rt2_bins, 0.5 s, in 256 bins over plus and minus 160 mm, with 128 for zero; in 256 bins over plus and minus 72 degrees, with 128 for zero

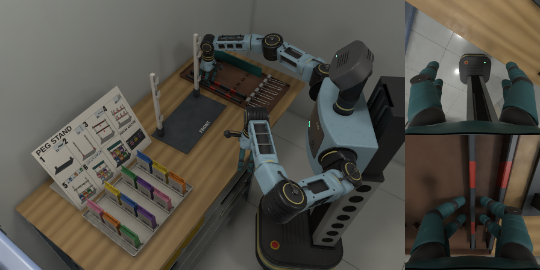R 557 -504 803, 0 0 -100, 48 88 0, 23, tips 19 -20 131, 19 20 131, -19 20 131, -19 -20 131. L 365 85 974, 6 -5 -100, 2 -100 5, 112, tips 19 66 131, 19 -66 131, -19 -66 131, -19 66 131. Base. Camera 447 858 2015, 6 -63 -77, -99 -10 0

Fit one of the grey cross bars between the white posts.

0 128 128 128 128 128 128 224 128 132 128 128 124 128 128 124 128 128 132 128 128 128 128 128 128 128 0 128 128 128 128 128 128 128 128 128 128 128 128 128 128 128
